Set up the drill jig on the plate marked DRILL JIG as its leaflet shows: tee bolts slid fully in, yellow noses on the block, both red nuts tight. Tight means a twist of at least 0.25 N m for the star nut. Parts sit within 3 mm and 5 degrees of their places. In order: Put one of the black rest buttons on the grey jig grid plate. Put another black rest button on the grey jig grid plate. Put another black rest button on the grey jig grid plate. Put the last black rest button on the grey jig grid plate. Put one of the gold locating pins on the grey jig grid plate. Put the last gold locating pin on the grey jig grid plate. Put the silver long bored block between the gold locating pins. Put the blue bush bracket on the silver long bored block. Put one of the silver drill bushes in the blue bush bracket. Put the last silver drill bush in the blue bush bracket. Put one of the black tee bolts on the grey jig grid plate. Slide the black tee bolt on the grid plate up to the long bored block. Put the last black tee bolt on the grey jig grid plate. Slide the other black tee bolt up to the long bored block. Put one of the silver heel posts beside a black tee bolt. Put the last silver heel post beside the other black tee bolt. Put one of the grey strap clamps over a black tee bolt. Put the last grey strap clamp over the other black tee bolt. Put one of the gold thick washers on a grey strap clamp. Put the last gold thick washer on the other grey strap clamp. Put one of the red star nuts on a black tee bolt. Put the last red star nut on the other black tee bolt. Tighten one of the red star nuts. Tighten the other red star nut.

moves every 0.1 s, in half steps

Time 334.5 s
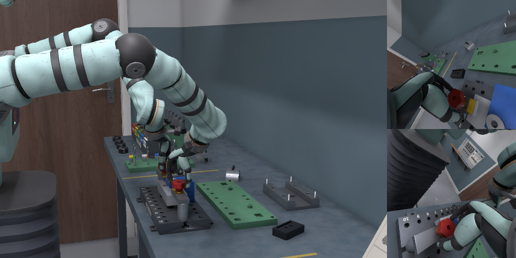C511 R490595543500600500429500571031t512509605i512569605m506537562e468509485 L478594585500600500482500402031t512490604i512431605m505463562e434498597

R498496501 L499498503
hold
hold
hold
hold
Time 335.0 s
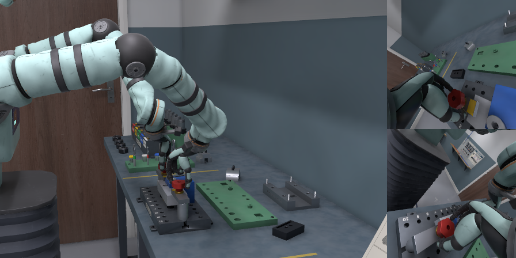C511 R490595543500600500429500571031t512509605i512569605m506537562e468509485 L478594585500600500482500402031t512490604i512431605m505463562e434498597

Rt500505500i500495500 L498498501500498500500t500495500i500505500
hold
R496496500i500495500 Lt500495500i500505500
Rt500504500i500495500 L497496499500502500500t500496500i500505500
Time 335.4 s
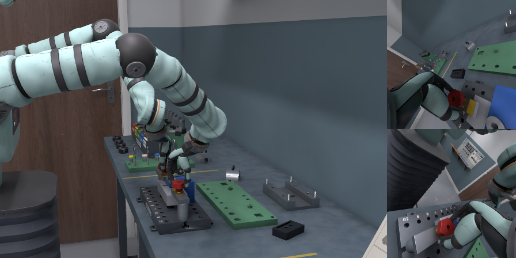C511 R490595543500600500429500571024t512514605i512564605m506537562e468508485 L478595585500600500482500402023t513486604i512436605m505463562e434498597

Rt500504500i500495500 Lt500496500i500505500
R497498499500502500500t500505500i500495500 Lt500496500i500505500
R497498499500516500500t500501500i500499500 L496498502500504500500t500501500i500501500
R496498500500536500500t501505499i501495499 L496498502500514500500t500496499i501505499
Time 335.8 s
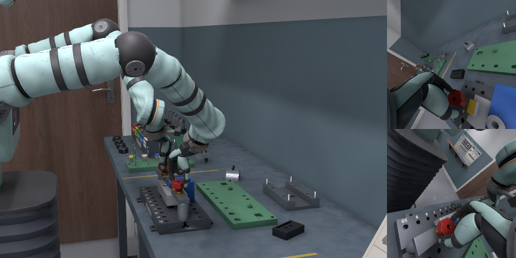C511 R489595543500600500436500577021t512515605i512561605m506537562e468508484 L478595585500600500479500402021t513485604i512439605m506463562e434498597

R497496499499558498500t501510498i501490498m500500497 L498498501500542500500t501491498i502510498m500500497
R498496501499574498500t502513497i502488497 L497498499500568500500t501487498i502512498
R496496502500580500500 L496496500499580498500t500488498
R496496502500582500500t502513497i501487497m500500497 L496496502499582498500t500488498i501512497m500500497
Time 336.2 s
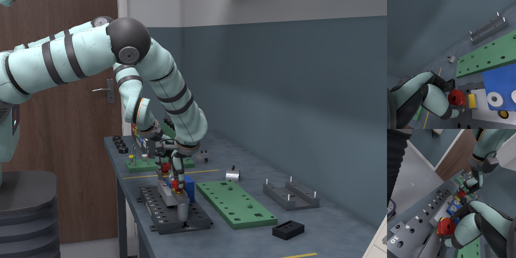C511 R490595543500600500487500599019t512517604i513559605m506537559e466501477 L478595585500600500433500425019t514483604i513440605m506463559e432496606

R496496500500582500500 L498498501500582500500
R496496500500582500500m500500497 L498498501498582501500m500500497
R498496501500582500500t503513498m500500497 L496498502497582499500
R498496501499582498500 L496498502499582498500m500500498
